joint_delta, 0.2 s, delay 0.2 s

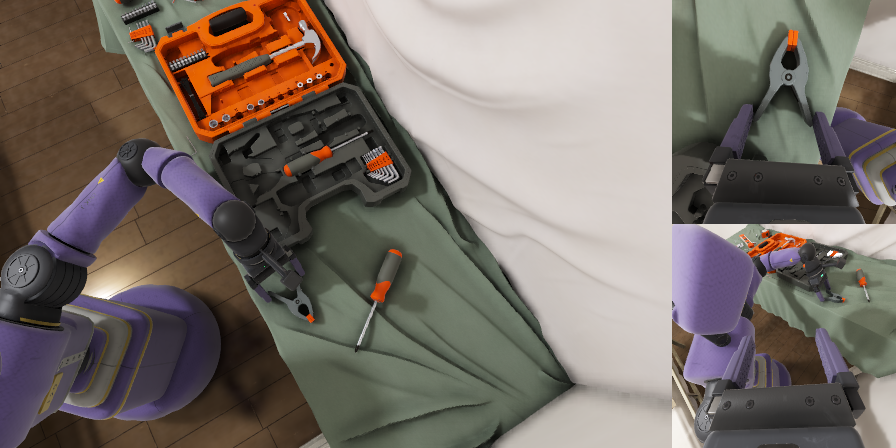R joints 116 40 -15 99 -50 95 8, 273 -95 305, 3 93 -38, 100 -4 -1, 68. L joints 114 76 -83 101 -80 72 -10, 457 262 19, 44 -31 -84, -58 -81 0, 67. Torso joints 102. Camera 559 186 772, -5 27 -96, 97 26 3

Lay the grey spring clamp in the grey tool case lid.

R501501498499501499499500 L516468482477497499509501
